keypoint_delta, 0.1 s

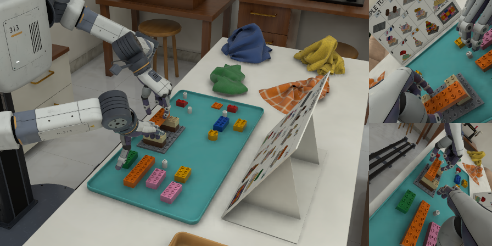R -122 712 974, -1 100 -1, 41 1 91, 96, tips 15 -35 107, 21 128 108, 4 129 109, -13 130 105, -31 124 84. L -72 711 1187, 0 100 2, -91 -1 41, 25, tips 15 -18 124, 15 -72 126, 7 -44 63, -10 -43 56, -22 -41 52. Camera 800, 1 53 85, 100 -2 0

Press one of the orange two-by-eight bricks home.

R500500500t501500500i500500500m500501499r500501499l500500499 L475496510494500503505500497t500503500i500494500m499500506r500502507l501502506
